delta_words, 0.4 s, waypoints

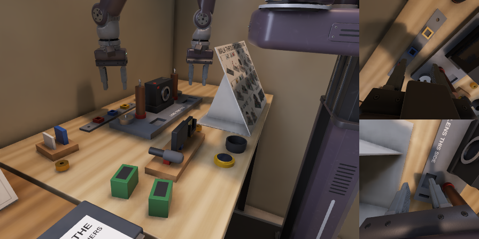R 79 212 860, 0 100 0, -100 0 -3, 42. L -213 214 760, 4 100 6, 99 -5 9, 54. Base. Camera 331, 2 40 92, 100 -5 0

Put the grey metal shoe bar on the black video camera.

R right 0 L left 16 down 49 away 6 tipnear 4 cw 28 tipleft 2 B500500500
